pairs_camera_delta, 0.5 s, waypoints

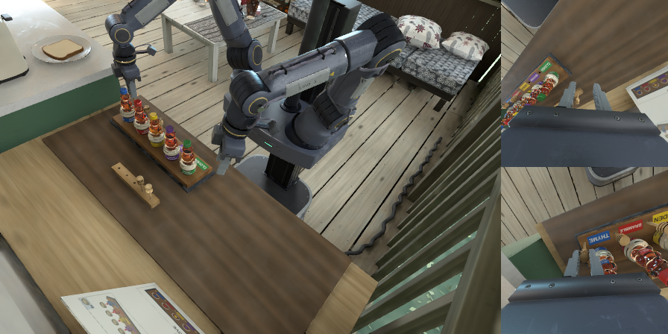R -418 -265 1052, -13 64 76, 55 68 -48, 18. L -75 -8 759, -33 63 71, 7 76 -64, 34. Base. Camera 1577, 13 -64 -75

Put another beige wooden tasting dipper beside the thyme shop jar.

R: position x=-2 y=+8 z=+10 grip=-6 | L: position x=+0 y=+0 z=+0 | base forward=+0 left=+0 turn_left=+0.0
